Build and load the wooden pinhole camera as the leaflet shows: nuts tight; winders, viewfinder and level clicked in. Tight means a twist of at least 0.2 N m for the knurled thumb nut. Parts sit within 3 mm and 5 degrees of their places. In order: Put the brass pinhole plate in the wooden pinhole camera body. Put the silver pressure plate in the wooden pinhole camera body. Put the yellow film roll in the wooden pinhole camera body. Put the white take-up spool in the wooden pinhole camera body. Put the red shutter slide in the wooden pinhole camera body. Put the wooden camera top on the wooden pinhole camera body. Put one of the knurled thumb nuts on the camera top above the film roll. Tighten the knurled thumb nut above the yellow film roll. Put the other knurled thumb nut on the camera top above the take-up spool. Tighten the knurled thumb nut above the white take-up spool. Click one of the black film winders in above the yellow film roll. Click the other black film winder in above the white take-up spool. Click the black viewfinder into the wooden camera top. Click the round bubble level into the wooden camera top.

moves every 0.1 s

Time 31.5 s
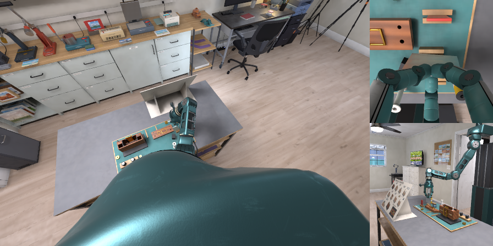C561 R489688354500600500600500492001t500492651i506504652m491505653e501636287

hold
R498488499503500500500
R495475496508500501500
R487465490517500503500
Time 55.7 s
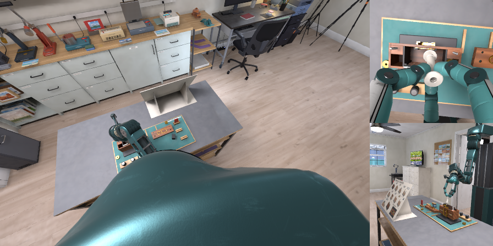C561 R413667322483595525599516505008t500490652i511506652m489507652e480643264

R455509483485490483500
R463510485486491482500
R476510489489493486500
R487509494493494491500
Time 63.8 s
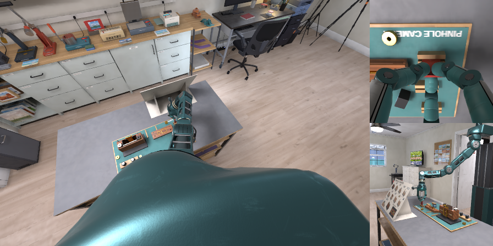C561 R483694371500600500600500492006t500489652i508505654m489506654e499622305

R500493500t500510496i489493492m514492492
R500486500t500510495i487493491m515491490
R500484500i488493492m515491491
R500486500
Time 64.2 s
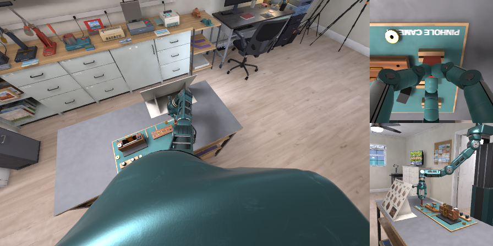C561 R484690371500600500600500492001t500492651i507504652m490506653e499623304

R500492499
hold
hold
hold
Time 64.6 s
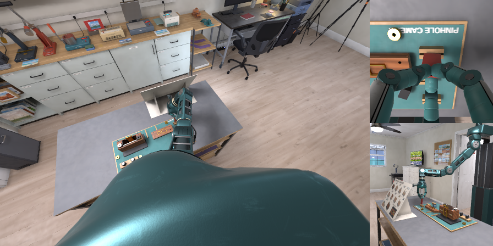C561 R484688370500600500600500492001t500492651i507504652m490506653e499624303

R498491500504500500500
R494483499508500500500
R485476497516500501500
R476474494523500503500
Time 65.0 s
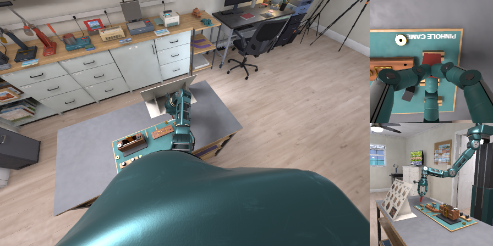C561 R479681370499599516600503492001t500492651i507504652m490506653e498630296

R465476490527499505500
R457479488528499506500
R451483486526499507500
R449487484522499509500
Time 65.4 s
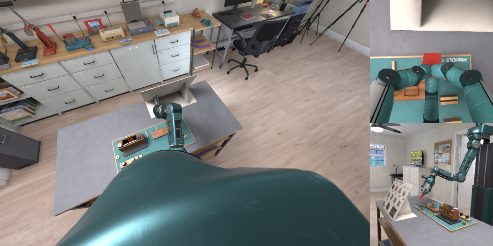C561 R462672366490586551599514496001t500492651i507504652m490506653e494641276

R448492482516498509500
R448495480511497509500
R449497478504497508500
R450499476499498506500
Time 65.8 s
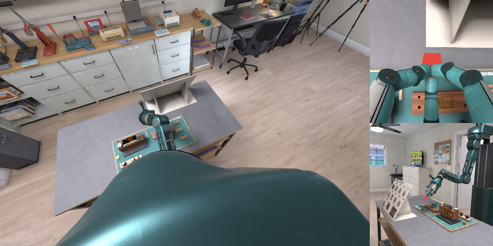C561 R440669358479577560597525502001t500492651i507504652m490506653e491645263

R451500475493498502500
R451500472488498499500
R453499471483499495500
R454499470479500490500
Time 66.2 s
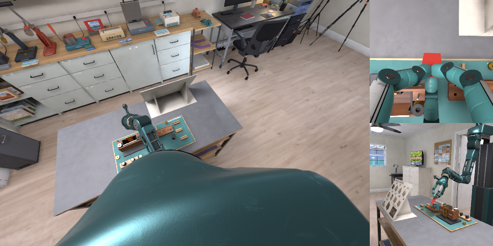C561 R421670345481588544598521499001t500492651i507504652m490506653e484643266

R459500472477501486500
R464500474476502483500
R471500478477502482500
R478499483480502482500
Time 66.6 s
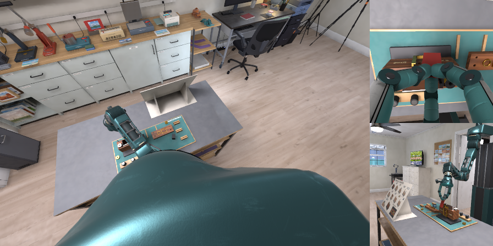C561 R408671334505599514600495493001t500492651i507504652m490506653e467634278

R486499489485501485500
R492499493490501490500
R497500497495500495500
hold
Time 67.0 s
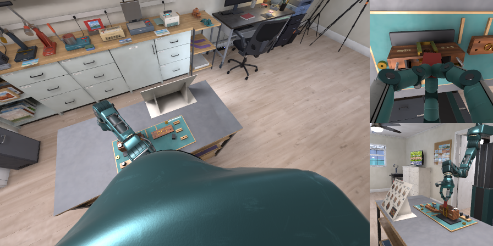C561 R405671331519598501598481494001t500492651i507504652m490506653e457626284

hold
R501499500500500501500
hold
R500500500
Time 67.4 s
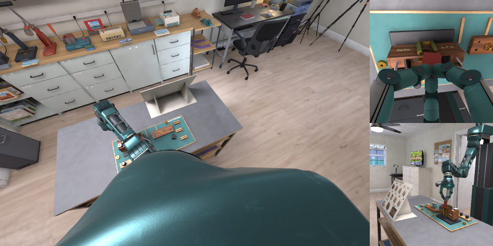C561 R405670331518598501598482494001t500492651i507504652m490506653e457626284

hold
R500502500499501499500
R499503501498502499500
R499504501498502499500
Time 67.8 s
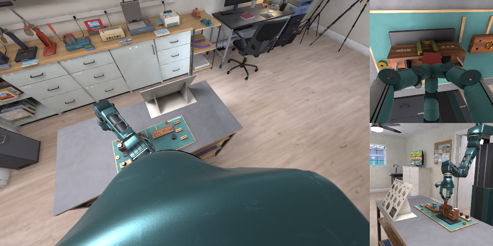C561 R405671332519598499598481492001t500492651i507504652m490506653e457625285

R500506501
R501505499
R502503497499500500500
R501501495498500499500
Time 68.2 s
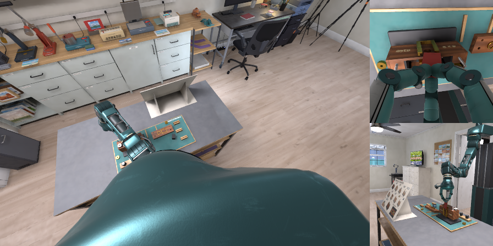C561 R405673331520598498598480492001t500492651i507504652m490506653e457625285

R499502496
R496502497
R495503498
R499503499498501503500
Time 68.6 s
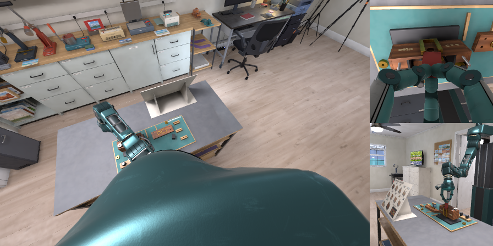C561 R404674330520598497598479492001t500492651i506504652m490506653e456625285

R503502501497501507500
R507502503496501509500
R507502503496501508500
R506503503497501507500
